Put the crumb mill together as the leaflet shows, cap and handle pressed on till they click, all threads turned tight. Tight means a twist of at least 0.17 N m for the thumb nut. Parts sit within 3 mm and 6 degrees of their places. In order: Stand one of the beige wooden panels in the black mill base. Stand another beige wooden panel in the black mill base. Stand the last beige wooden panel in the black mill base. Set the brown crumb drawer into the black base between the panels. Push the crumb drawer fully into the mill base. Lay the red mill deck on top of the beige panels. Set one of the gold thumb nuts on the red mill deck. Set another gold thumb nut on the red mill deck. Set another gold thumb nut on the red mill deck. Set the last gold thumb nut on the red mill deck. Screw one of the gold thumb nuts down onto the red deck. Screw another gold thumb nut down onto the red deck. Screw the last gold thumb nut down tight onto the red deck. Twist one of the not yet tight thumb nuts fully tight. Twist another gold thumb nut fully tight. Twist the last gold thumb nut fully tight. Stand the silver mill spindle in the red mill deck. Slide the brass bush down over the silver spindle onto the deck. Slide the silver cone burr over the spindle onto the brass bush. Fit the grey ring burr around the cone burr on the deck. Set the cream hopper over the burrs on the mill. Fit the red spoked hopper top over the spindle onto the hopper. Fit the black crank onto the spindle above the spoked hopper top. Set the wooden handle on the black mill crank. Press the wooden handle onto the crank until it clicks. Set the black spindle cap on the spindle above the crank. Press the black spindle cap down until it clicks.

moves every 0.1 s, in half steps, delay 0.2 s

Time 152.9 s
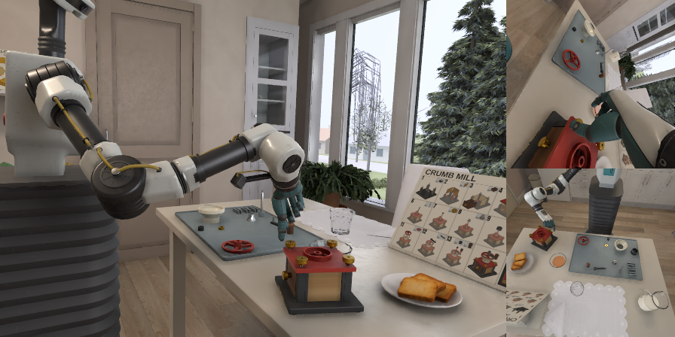C506 R522558457532595505486500599026t554539619i517608621m504553606r490539584l481538567e438526414

Rt486519487i504506494m501513491l493544485
Rt491504499i502499500m500492506r500509492l499512491
Rt495493510i502488510m500449521r501477513l500497502
Rt489486515i502481515m501406496r504423511l508456514
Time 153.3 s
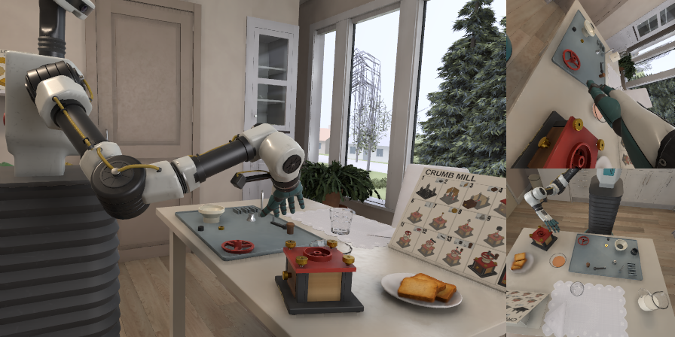C506 R522558457532595505485500599028t560601576i526640601m504649606r483638604l458615593e438526414

Rt481480516i502478516m501406457r507399474l518424491
Rt481484510m501441442r506426445l518429461
Rt485492503i501491505r503471444l516463454
Rt494496500i500492503m500498486l506494472
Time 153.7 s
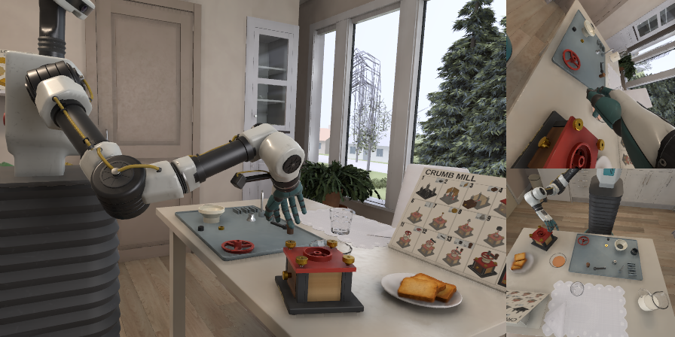C506 R522558457532595505486500599000t551592588i528626612m505574621r485589620l462593603e438526414

Rt498497500m500500493l500501490
R498496499t499497501m500501495l500501496
R500500493503506507500
R502504487504512512500l501500498
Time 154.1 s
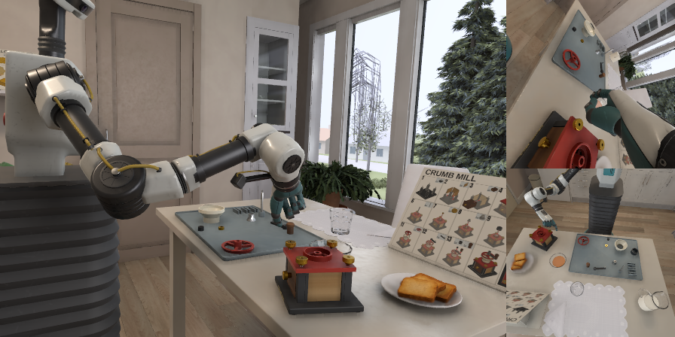C506 R522558457532595505486500599000t534580593i529611621m505539568r490537559l478537558e438526414

R503506478506516519500
R504508473508520523500
R505510469510522524500
R506512470510522524500
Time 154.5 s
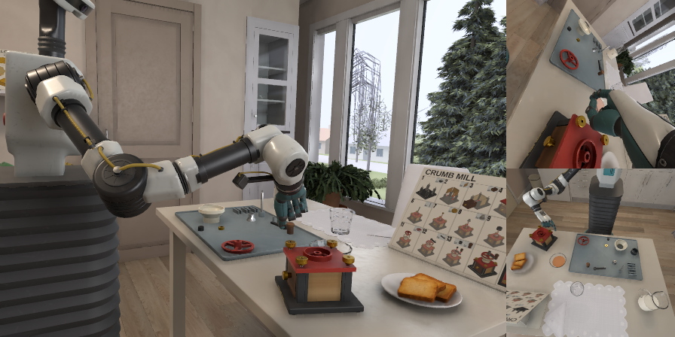C506 R523559454524597505493496600000t533578595i529610621m506540564r490537559l478537555e439525414

R505510472511522522500
R503512475511520520500
R500522483506514512500
R499530492504506505500
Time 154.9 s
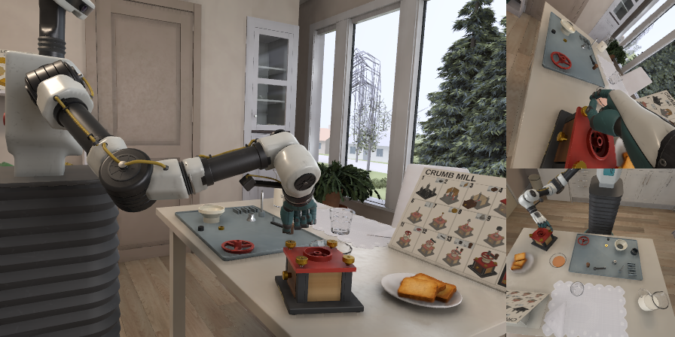C506 R524562448508599511510489599000t533578595i529610621m506540564r490537559l478537554e442522415

R498522499
hold
hold
Ri499498501
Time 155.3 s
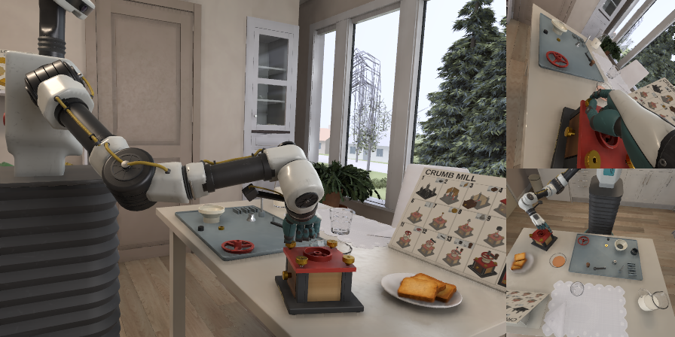C506 R524568446503599514517486597000t533578595i529611621m506540564r490537559l478537554e443523416

R500496497
R509496484
R519496469
R511496459499502502500i499496502
R495498458
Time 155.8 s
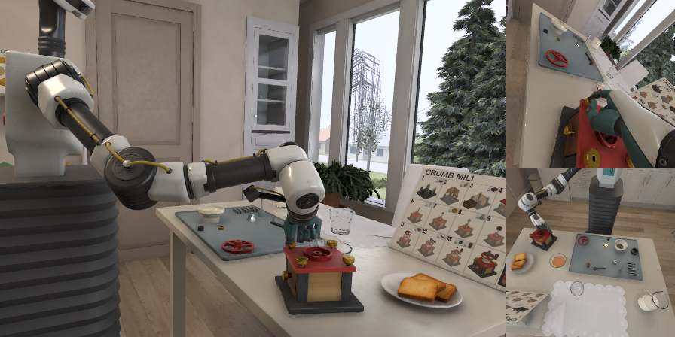C506 R526568445503599514517486597000t533578595i529612620m506540564r490537559l478537554e444522417

R475496466i501495502
R462494481i501499500
R457494502i501501499
R462496522
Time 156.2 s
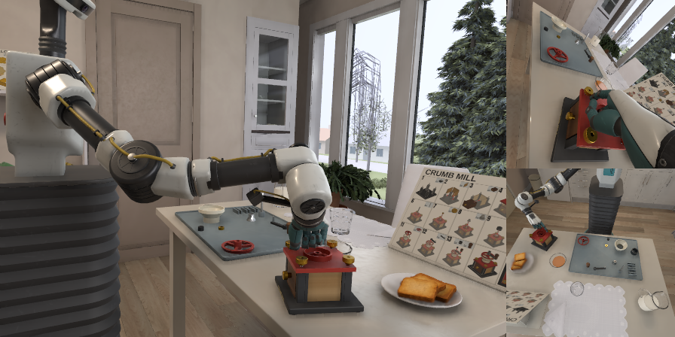C506 R526568437502599514518486597000t533578595i528608622m506540564r490537559l478537554e445519415

R479496537
R499496540i500501500
R520498531
R533498519
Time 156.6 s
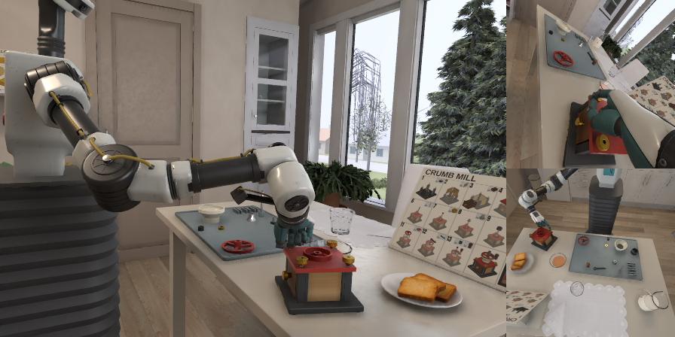C506 R519568439502599513518486597000t533578595i529609621m506540564r490537559l478537554e437521408

R539496500
R537496482i496498501
R521498463498502499500i495496502
R498498454i495495502
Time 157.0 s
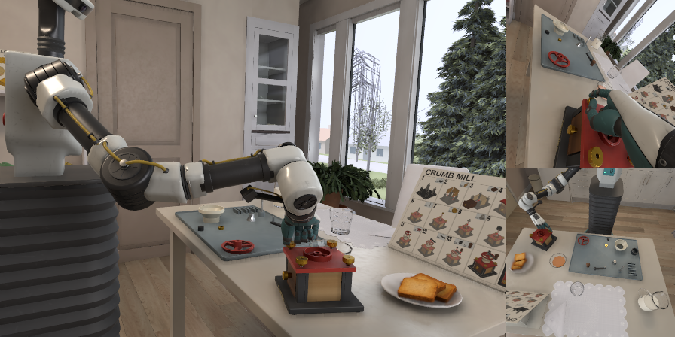C506 R525568444502599514517486598000t533578595i533615619m506540564r490537559l478537554e443522417

R474498460i497494503
R459494481i499495502
R458494505i501498501
R462496522i502500500
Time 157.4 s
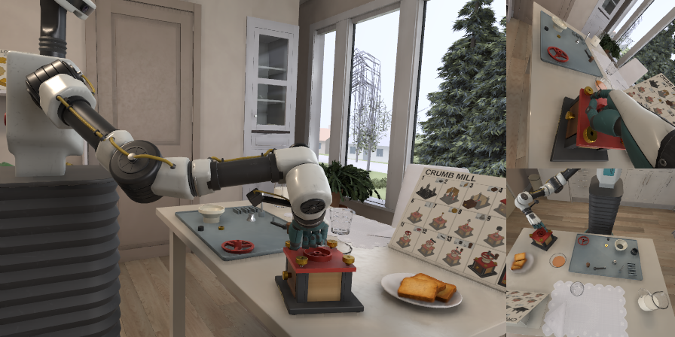C506 R527568437503599514518486597000t533578595i527611621m506540564r490537559l478537554e445519415

R480498535
R500496539
R520496531
R532496517
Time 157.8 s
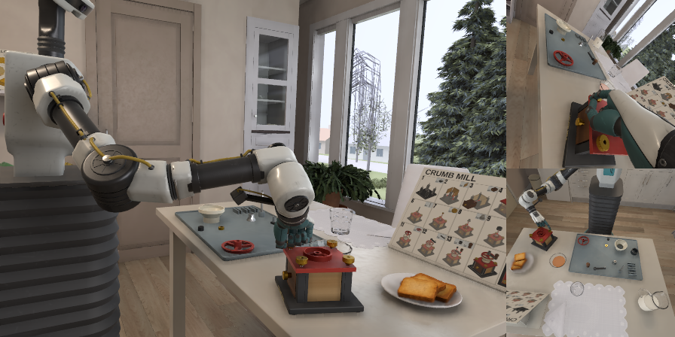C506 R519568440503599513518487598000t533578595i529609622m506540564r490537559l478537554e437521408

R539496500i498502499
R537496482i494500500
R521498463i493497502
R499498456i495496502
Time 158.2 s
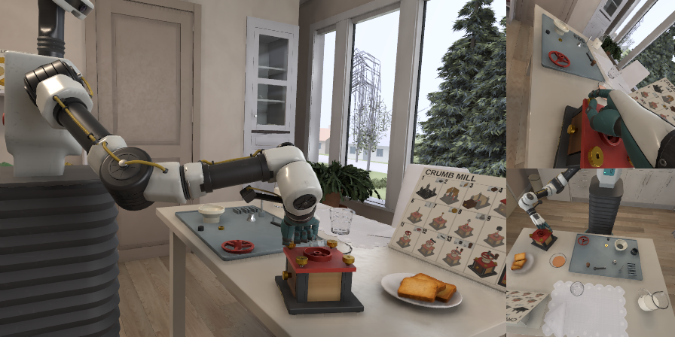C506 R524568444503599514516486598000t533578595i534614619m506540564r490537559l478537554e443522417

R476498461i497494502
R461496480i499495502
R456494503i501498501
R461494521
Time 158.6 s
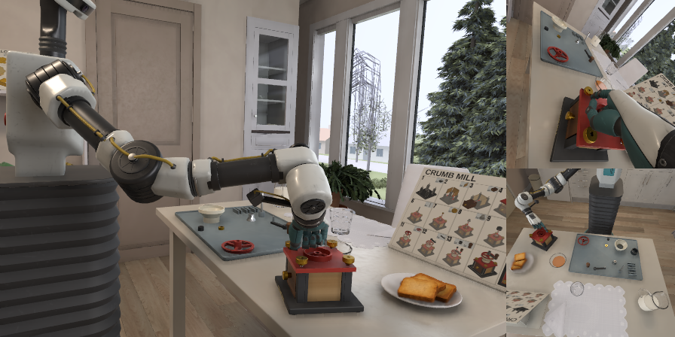C506 R526568437503599514518486597000t533578595i527612621m506540564r490537559l478537554e445519415

R480496535i502501500
R500498539
R520498531
R533496519i500501499
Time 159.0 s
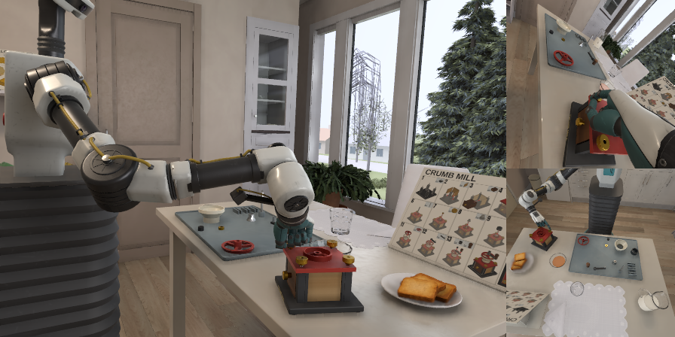C506 R519568439503599513518487598000t533578595i528610622m506540564r490537559l478537554e437521408

R539496500i498502499
R537496482i494501500
R521498463i493497502
R499498456i495494502
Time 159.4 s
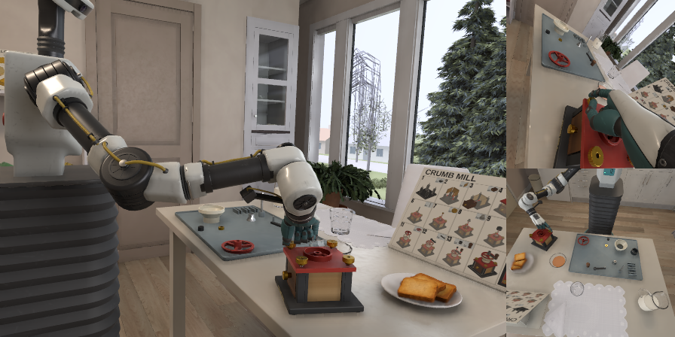C506 R524568444503599514516486598000t533578595i534615619m506540564r490537559l478537554e443522417

R476498461i497493503
R459496481i500495501
R456494503i501498501
R462494522i502500500
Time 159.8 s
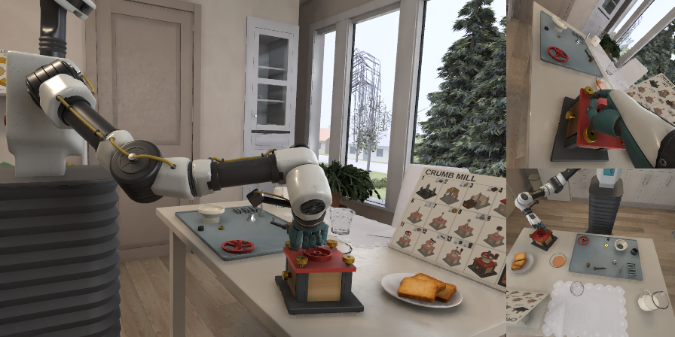C506 R526569436503599514518486597000t533578595i527611621m506540564r490537559l478537554e445519416

R480496535
R500498539
R520498531
R533496519
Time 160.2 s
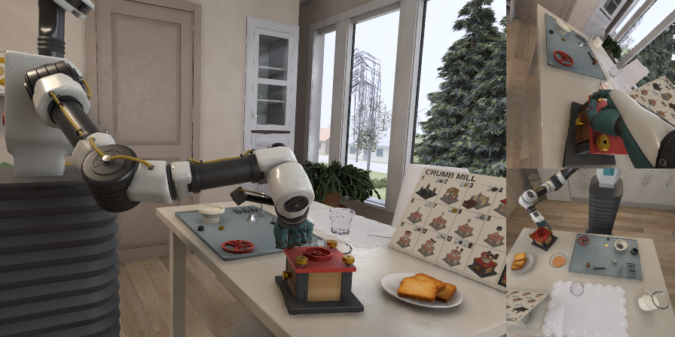C506 R519568439503599513518487598000t533578595i528609621m506540564r490537559l478537554e437521408

R539496500i498502499
R537496482i494500501
R521498463i493497502
R500498454i494492504
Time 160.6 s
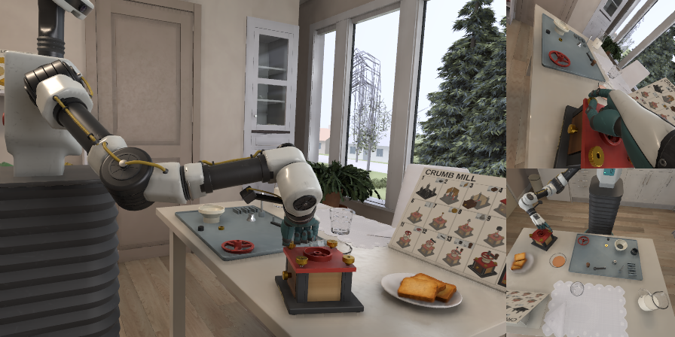C506 R524568444503599514516486598000t533578595i535615619m506540564r490537559l478537554e443522417

R476496461i497494503
R461494480i500496501
R456494503i502499500
R462496522
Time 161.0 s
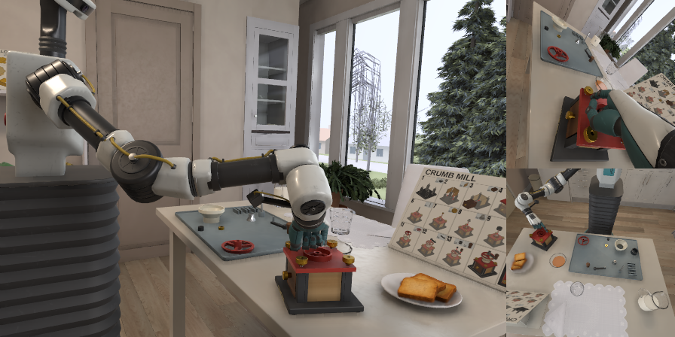C506 R526569436503599514518486597000t533578595i527610621m506540564r490537559l478537554e445519416

R480498535
R500498539
R520496531i500501500
R531496519
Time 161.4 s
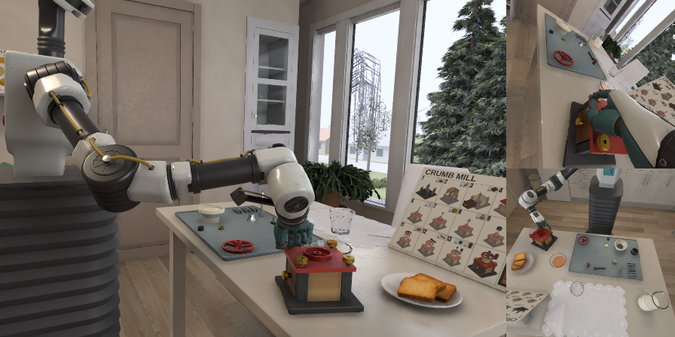C506 R519569439503599513518487598000t533578595i528609621m506540564r490537559l478537554e437521408

R525496510i498502499
hold
Ri495498501
hold
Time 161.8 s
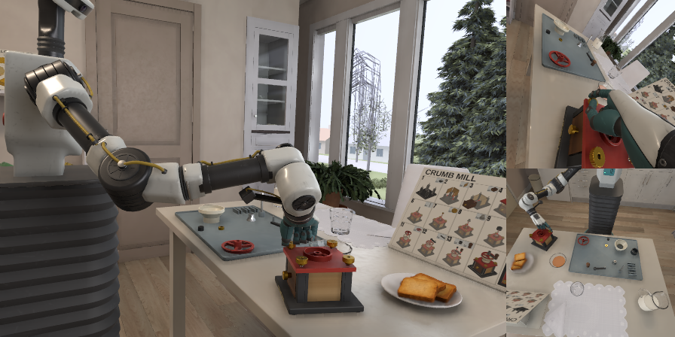C506 R523569444503599514517486598000t533578595i534612620m506540564r490537559l478537554e442523416

Ri494497502
R506496492i494495502
R520496482i495494503
R521496471i496493503
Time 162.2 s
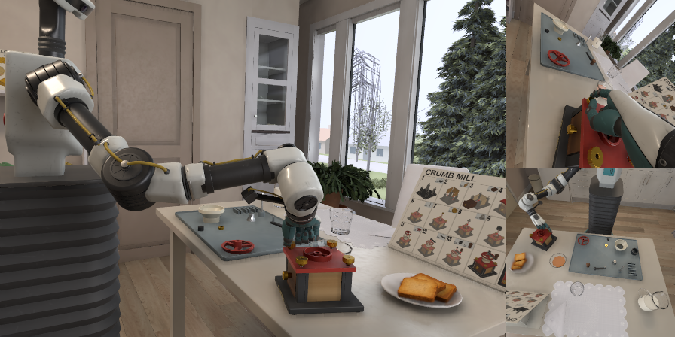C506 R524569445503599514517486598000t533578595i531615619m506540564r490537559l478537554e442522416

R507498459i498492503
R486498461i499494502
R467494474i502499500
R459494493i503502499
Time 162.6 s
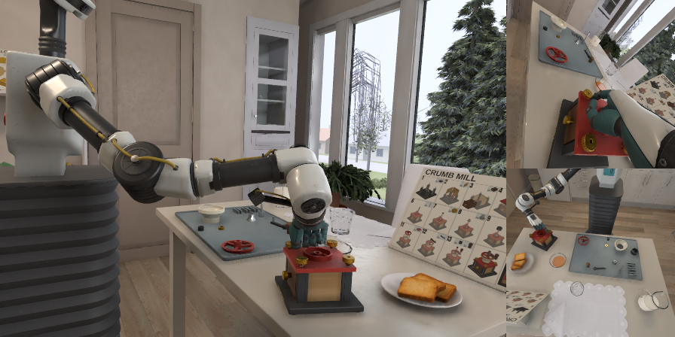C506 R528569439503599514518486597000t533578595i525609622m506540564r490537559l478537554e446519419

R459496513i504503499
R471496531
R489496541i501501500
R509498536
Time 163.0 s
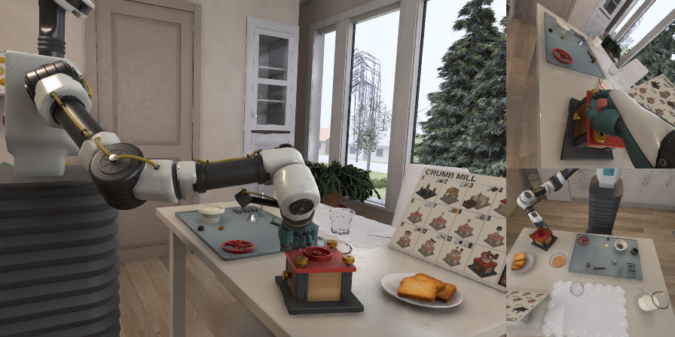C506 R522569436503599513518486597000t533578595i527608622m506540564r490537559l478537554e439520409

R528498527
R538496509
R541496490i497501500
R531496470i495497501
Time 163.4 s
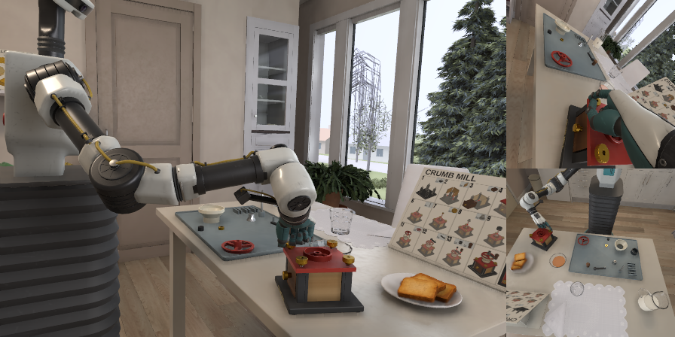C506 R521569443502599514517486598000t533578595i533609621m506540564r490537559l478537554e440523413

R510498458i495496502
R487498456i495494502
R465498466i497494502
R456496489i499496502
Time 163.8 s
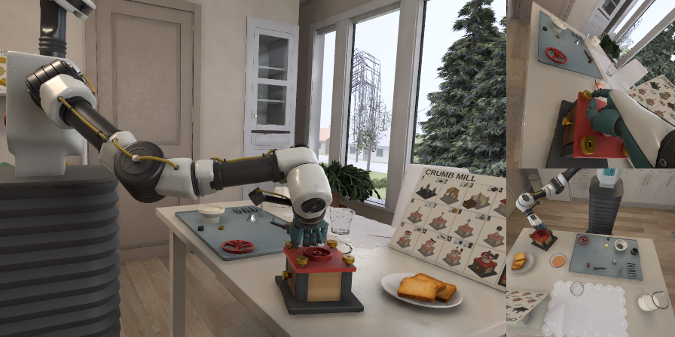C506 R528569440503599514517486597000t533578595i529615619m506540564r490537559l478537554e447519419

R456494513i502499501
R470494533
R490496542
R512498535
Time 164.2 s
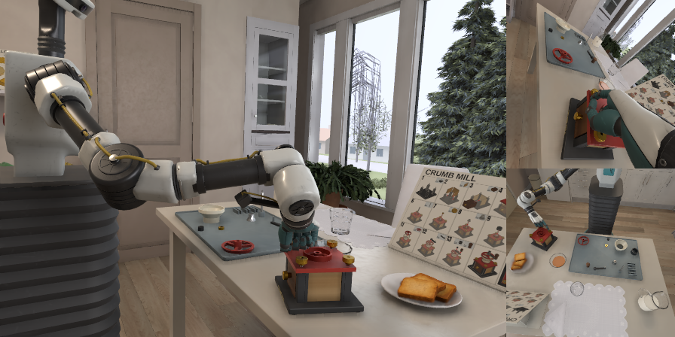C506 R521569436503599513518486597000t533578595i527610622m506540564r490537559l478537554e439520409

R527498524
R537496506
R541496490
R532494471i492498501
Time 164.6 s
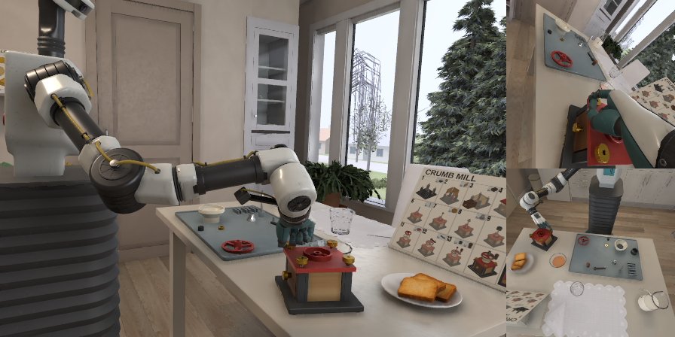C506 R521569443502599514517486598000t533578595i533609622m506540564r490537559l478537554e440523413

R510498458i495496502
R487498456i496495502
R466496469i499494502
R457494492i500496502
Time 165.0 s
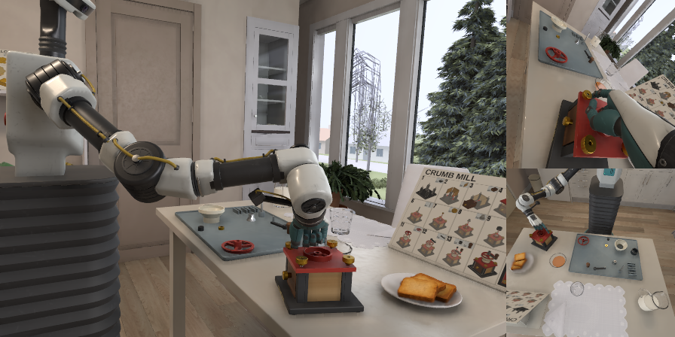C506 R528569440503599514517486597000t533578595i528614620m506540564r490537559l478537554e447519419

R458494515i502498501
R471496531
R490496539
R511498537
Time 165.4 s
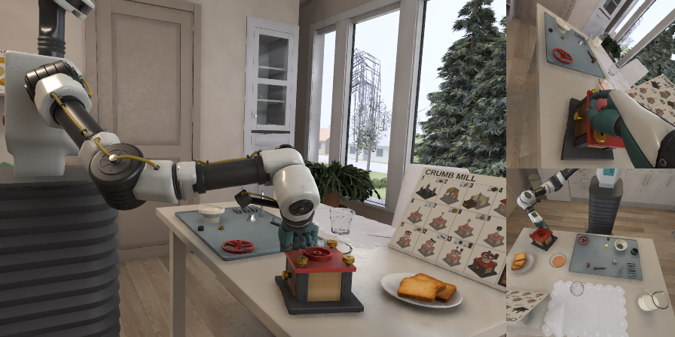C506 R521569436503599513518487598000t533578595i528609622m506540564r490537559l478537554e439520409

R529496525i500501500
R536496508i498502499
R541496490
R531496470i493498501
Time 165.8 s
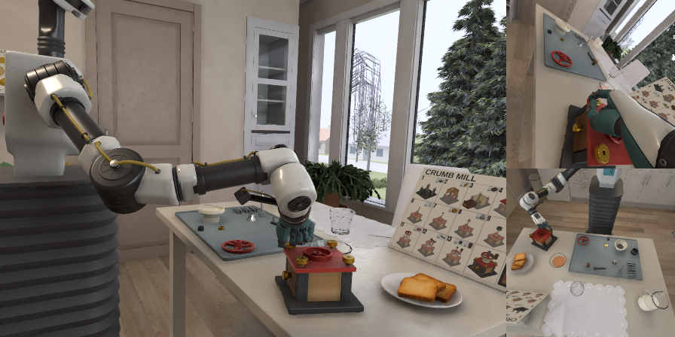C506 R521569443502599514517486598000t533578595i534609622m506540564r490537559l478537554e440523413

R510498458i495496502
R487498456i497495502
R466496469i498495502
R457494492i500496502
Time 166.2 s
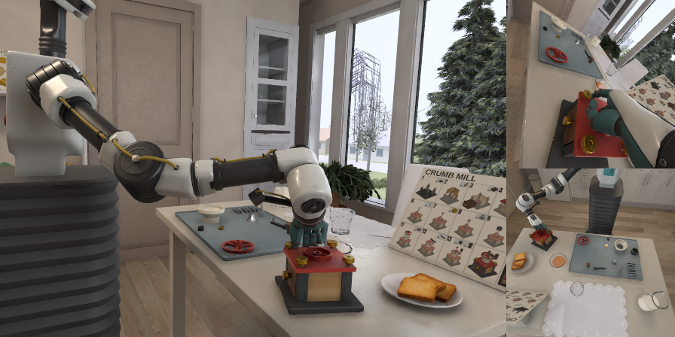C506 R528569440503599514517486597000t533578595i528614620m506540564r490537559l478537554e447519419

R458494515i502498501
R471496531
R490496539
R511498537
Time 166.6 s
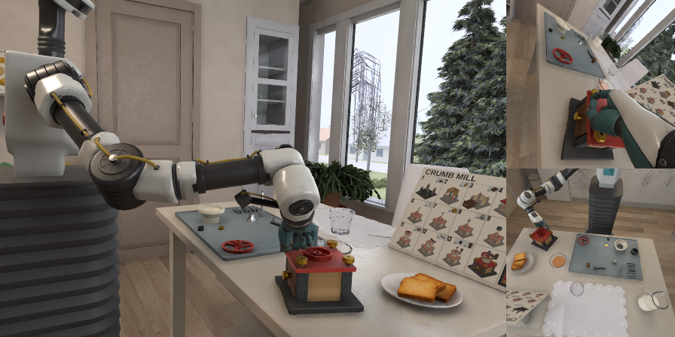C506 R522569436503599513518486597000t533578595i527610621m506540564r490537559l478537554e439520409

R528496527
R529496518
R521496515i495505499
R514496515i491507498
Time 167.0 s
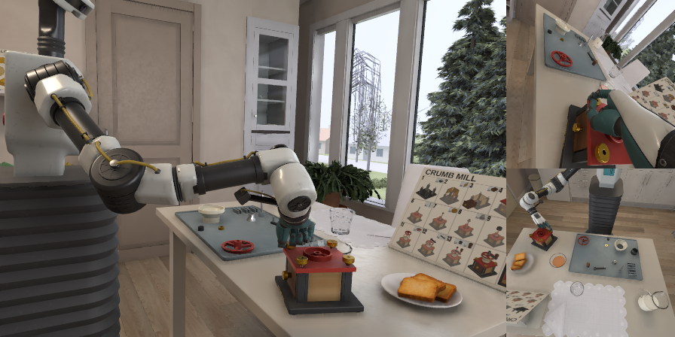C506 R521569443502599513517486598000t533578595i534605622m506540564r490537559l478537554e440523413

Ri490508498
Ri491503499
hold
Ri501498501
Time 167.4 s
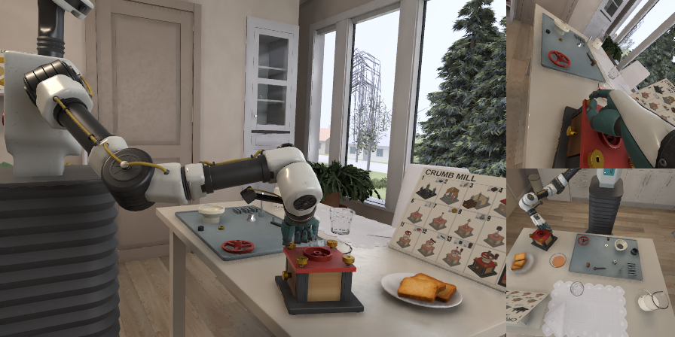C506 R524569446503599514516486598000t533578595i529612620m506540564r490537559l478537554e443523417

hold
Ri503498501
R494496498i502498501
Ri501497501
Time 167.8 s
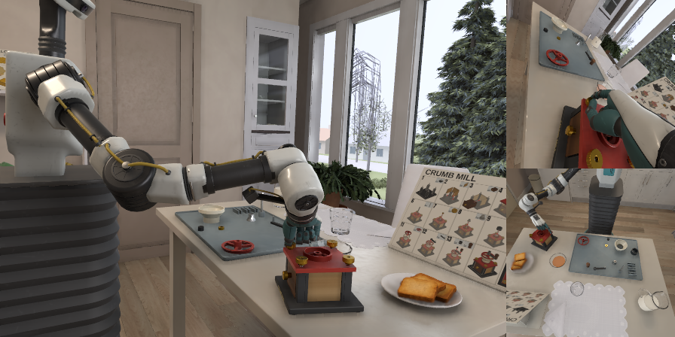C506 R524569445503599514518486597000t533578595i527612621m506540564r490537559l478537554e442523416

Ri501497501
hold
Ri501496501
R496494499i501495501
R496478499
R495460494500500500500i501495502
